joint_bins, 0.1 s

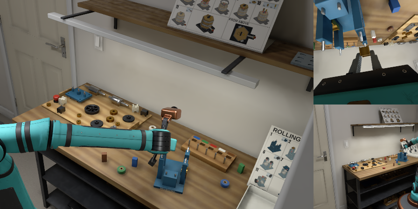R joints 35 -14 116 51 60 -81, 584 -179 193, 68 34 -64, -45 89 0, 27. Base. Camera -253 -735 1014, 68 51 -53, 64 -77 9

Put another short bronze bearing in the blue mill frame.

128 128 130 129 127 126 0 128 128 128
